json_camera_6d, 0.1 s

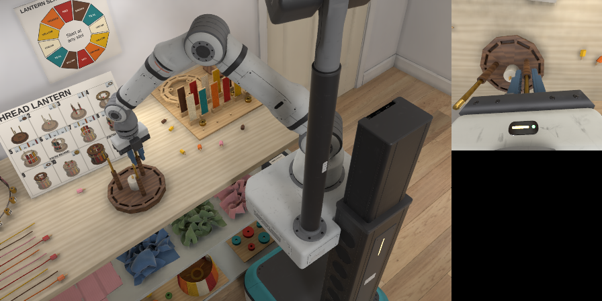R -290 27 1379, 9 69 72, 77 -51 39, 21. Base. Camera 1092, -9 -69 -72
{"arm": {"position": [-0.290, 0.027, 1.379], "rotation": [-0.637, -0.518, 0.571, 0.766, -0.510, 0.391], "gripper": 0.021}, "base": [0.000, 0.000, 0.000]}

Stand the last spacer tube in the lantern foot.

{"arm": {"position": [-0.290, 0.028, 1.379], "rotation": [-0.637, -0.517, 0.572, 0.766, -0.509, 0.393], "gripper": 0.046}, "base": [0.000, 0.000, 0.000]}
